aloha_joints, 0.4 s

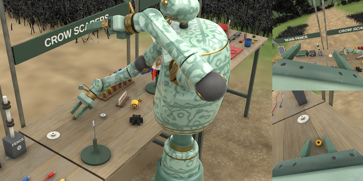R joints 31 22 -31 41 -88 38 -94, 579 -244 33, 63 51 -58, 63 -78 0, 44. L joints 34 110 21 130 -80 55 -14, 348 256 736, 84 -45 -32, -55 -73 -42, 110. Torso joints 468. Base. Camera 197 1505 1221, 2 -86 -51, -100 -2 0
[0.601, 1.925, 0.361, 2.266, -1.405, 0.968, -0.242, 1.00, 0.547, 0.382, -0.544, 0.724, -1.543, 0.656, -1.638, 0.40, 0.468, 0.000, 0.000, 0.000]

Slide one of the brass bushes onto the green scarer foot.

[0.601, 1.924, 0.360, 2.266, -1.404, 0.968, -0.242, 1.00, 0.618, 0.301, -0.502, 0.518, -1.487, 0.693, -1.826, 0.30, 0.468, 0.000, 0.000, 0.001]
